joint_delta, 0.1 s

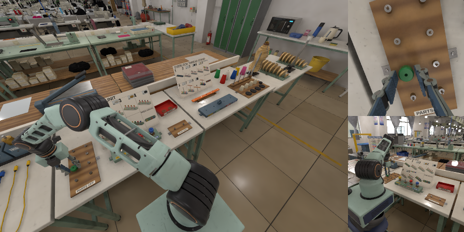R joints -23 65 30 65 -33 57 56, 528 400 43, 1 0 -100, -1 -100 0, 41. Torso joints 387. Base. Camera -13 90 725, 58 -39 -71, -56 -83 0

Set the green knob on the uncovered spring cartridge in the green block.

R500500500500500500500485 B500500500
